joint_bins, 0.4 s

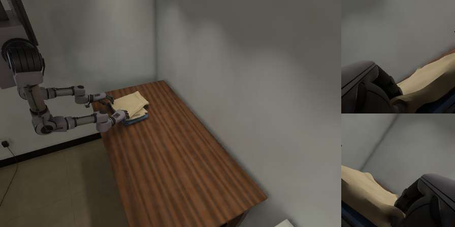R joints -11 -6 87 80 -19 -86, 464 -102 60, 56 26 -78, 76 21 62, 1, tips 17 47 120, 22 63 126, 5 63 126, -12 57 122, -30 57 109. L joints -12 -8 88 79 -17 -87, 460 97 60, 57 -23 -78, -77 17 -61, 0, tips 16 -46 121, 22 -60 125, 5 -62 125, -12 -58 121, -30 -56 109. Torso joints 593. Base. Camera 14 -1137 1015, 50 58 -64, 78 -63 4

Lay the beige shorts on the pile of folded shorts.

128 128 128 128 128 128 144 126 86 138 130 157 132 128 149 131 126 143 127 125 142 128 128 128 129 126 128 130 146 125 172 137 131 97 132 128 105 130 126 111 129 124 110 128 128 128 128 128
